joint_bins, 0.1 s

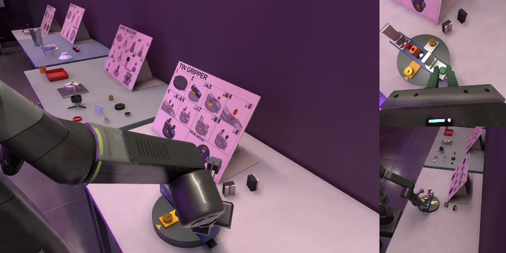R joints -7 4 120 37 30 -58, 399 57 95, 47 36 -81, 60 -80 0, 17. Torso joints 385. Base. Camera 83 -276 613, 53 68 -51, 79 -61 0

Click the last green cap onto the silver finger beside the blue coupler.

128 128 128 128 128 128 74 128 128 128 128
